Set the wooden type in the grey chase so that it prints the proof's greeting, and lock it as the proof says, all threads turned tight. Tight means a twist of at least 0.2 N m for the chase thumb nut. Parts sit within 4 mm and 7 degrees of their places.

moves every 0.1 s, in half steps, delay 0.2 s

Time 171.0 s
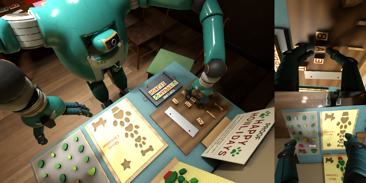C558 R439599283500600501578500563126t500425646i512574647m488574647e365537289 L571653337500600500567500426033t500525645i512476646m488475646e565565405

Lt500496500i500505500m500505500
Lt500499500i500501500m500501500
Lt500496499i500503499m500502499
Lt500494498i500504499m500504499
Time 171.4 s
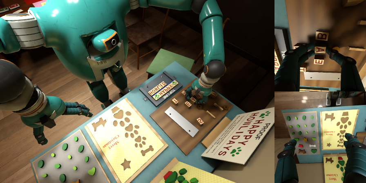C558 R439599283500600500578500563126t500425646i512574647m488574647e365537289 L571653337500600500567500426027t500523646i512478647m488478647e565566405

hold
Lt500494498i500505498m500505498
Lm500505499
L500490500
L500476500i500504499
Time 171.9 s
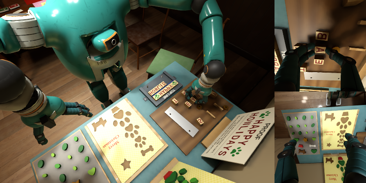C558 R439599283500600501578500563126t500425646i512574647m488574647e365537289 L571653337500600500567500426026t500522645i512479647m488479647e565566405

L502464500
L500460500
L490462509498502498500
L477468521496502496500
